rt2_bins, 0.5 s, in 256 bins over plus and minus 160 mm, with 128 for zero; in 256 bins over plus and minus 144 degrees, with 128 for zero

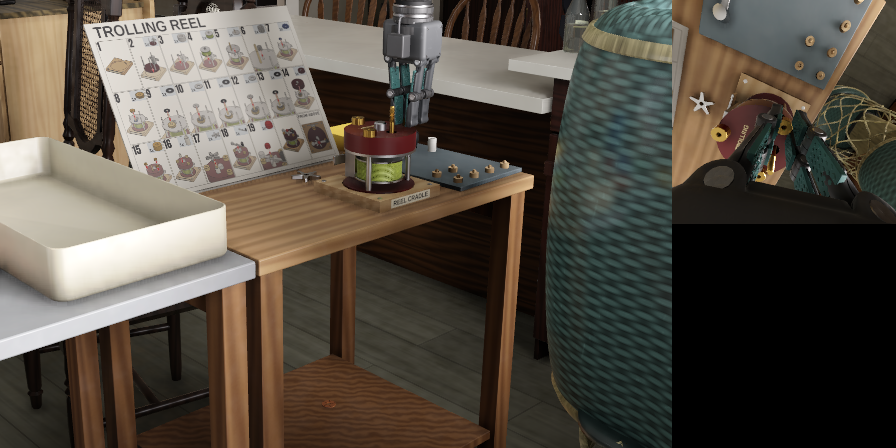R 563 -139 132, 0 1 -100, -100 -5 0, 16. Camera -363 1101 473, 62 -71 -33, -75 -66 1

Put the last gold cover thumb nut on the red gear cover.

0 127 129 129 128 128 127 235
